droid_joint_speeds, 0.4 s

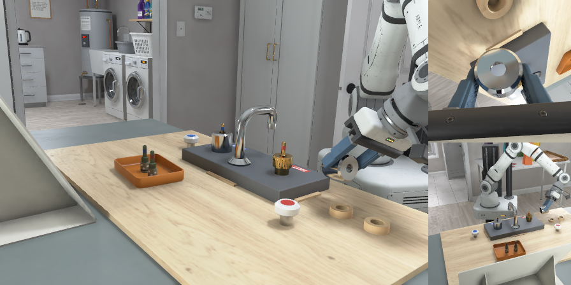R joints -66 32 95 -36 79 -12, 373 397 888, 40 -52 -75, 92 18 36, 50. Torso joints 359. Camera 765 1055 1117, -21 -94 -26, -98 21 3

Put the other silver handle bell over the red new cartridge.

[0.02, -0.20, 0.16, -0.10, -0.18, 0.66, 0.63, 0.000]
